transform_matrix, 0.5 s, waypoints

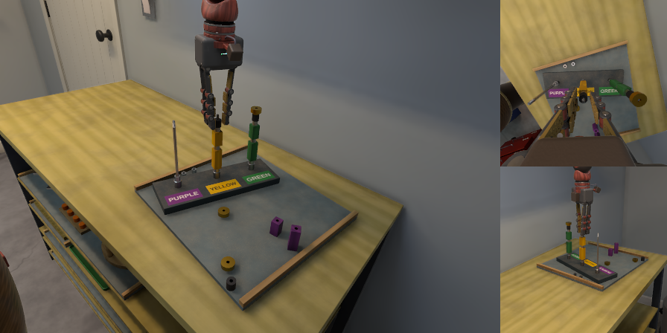R 641 -163 203, 0 0 -100, 87 -50 0, 27. Base. Camera 107 -547 496, 74 40 -54, 51 -85 8
matrix: 0.500 0.866 0.000 0.641 0.866 -0.500 -0.001 -0.163 0.000 0.000 -1.000 0.203; gripper: 0.027
base: 0.000 0.000 0.000

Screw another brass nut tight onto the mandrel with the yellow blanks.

matrix: 0.499 0.867 0.004 0.617 0.867 -0.499 -0.001 -0.202 0.001 0.004 -1.000 0.206
